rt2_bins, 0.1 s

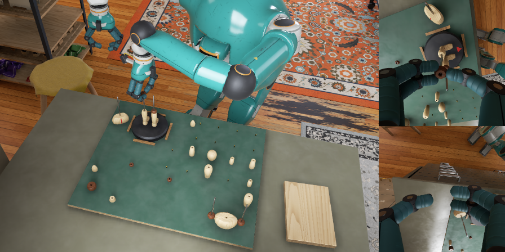R 422 -269 192, 0 0 -100, -64 76 0, 24, tips 0 -21 130, 12 20 130, -12 20 131. L 473 -10 172, 3 -2 -100, -98 -18 -3, 9, tips 0 14 129, 12 -12 130, -12 -12 130. Base. Camera 1025 646 990, -51 -42 -75, -68 73 5

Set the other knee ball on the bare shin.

0 128 128 128 128 128 128 206 128 128 128 128 128 128 128 128 128 128 128 124 128 128 128 255 128 128 128 128 128 128 128 128 128 128 128 128
